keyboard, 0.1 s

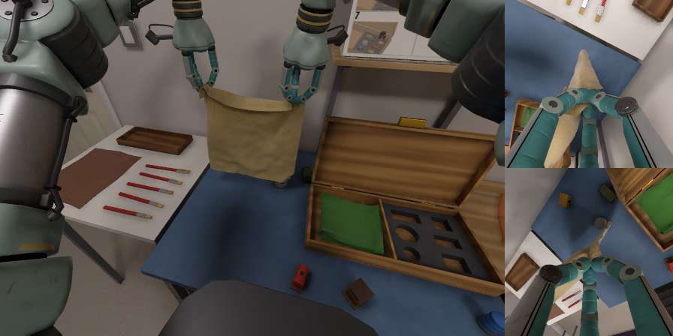R 102 184 487, -4 96 27, -2 27 -96, 0, tips 0 -6 147, 7 7 147, -4 4 146. L -135 181 555, 1 100 7, -64 -5 77, 0, tips 0 6 148, 6 -3 148, -10 -4 147. Base. Head 15 40. Camera 525, 0 65 76, 100 0 0

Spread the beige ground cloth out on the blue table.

R> f3 s2 k1 z14 L> a1 f3 s2 z17
